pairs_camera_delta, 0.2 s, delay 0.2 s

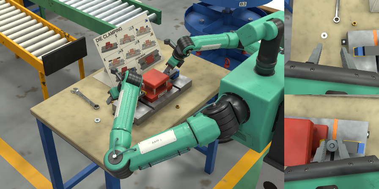R 132 -127 1990, -40 57 71, 46 -54 70, 29. L -133 27 1739, -43 42 80, 78 -26 56, 48. Base. Camera 1245, -1 -79 -62

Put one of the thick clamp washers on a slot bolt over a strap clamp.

R: position x=+0 y=+4 z=+3 grip=-29 | L: position x=+0 y=+0 z=+0 | base forward=+0 left=+0 turn_left=+0.0
